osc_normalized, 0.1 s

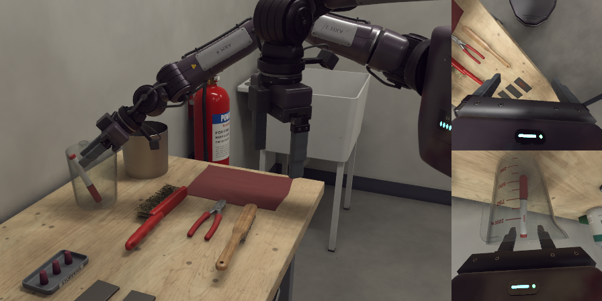R 752 -530 127, 76 -15 -63, 20 98 1, 45. L 512 -29 288, 0 0 -100, 0 100 0, 110. Camera 860 586 582, -36 -85 -38, -92 39 1

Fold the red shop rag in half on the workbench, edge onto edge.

[-0.003, -0.001, 0.004, 0.000, 0.000, 0.000, 0.17, 0.000, 0.000, 0.000, 0.000, 0.000, 0.000, -1.00]
